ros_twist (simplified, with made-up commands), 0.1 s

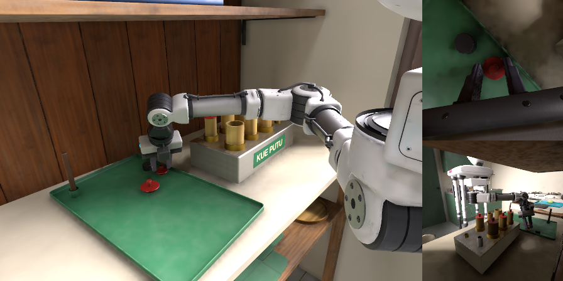R 832 52 32, 42 -11 -90, -26 -97 0, 33. Base. Camera 154 345 420, 75 -53 -40, -59 -81 -3

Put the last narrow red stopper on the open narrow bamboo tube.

twist: {linear: {x: 0.000, y: 0.000, z: 0.000}, angular: {x: 0.00, y: 0.00, z: 0.00}}
gripper: {position: 0.000}
cmd_vel: {linear: {x: 0.000, y: 0.000}, angular: {z: 0.00}}
